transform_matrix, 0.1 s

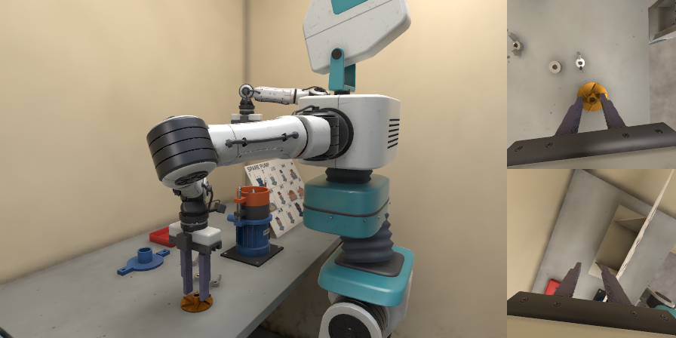R 566 -300 303, 0 0 -100, -97 -26 0, 50. L 312 325 32, 0 0 -100, -100 2 0, 42. Base. Camera -190 880 457, 51 -84 -16, -85 -52 1
right matrix: 0.260 -0.966 0.001 0.566 -0.966 -0.260 -0.001 -0.300 0.001 -0.001 -1.000 0.303; gripper: 0.050
left matrix: -0.022 -1.000 -0.001 0.312 -1.000 0.022 -0.004 0.325 0.004 0.001 -1.000 0.032; gripper: 0.042
base: 0.000 0.000 0.000

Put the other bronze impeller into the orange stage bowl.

right matrix: 0.259 -0.966 0.000 0.566 -0.966 -0.259 0.000 -0.300 0.000 0.000 -1.000 0.303
left matrix: -0.022 -1.000 -0.001 0.312 -1.000 0.022 -0.003 0.325 0.003 0.001 -1.000 0.029; gripper: 0.002
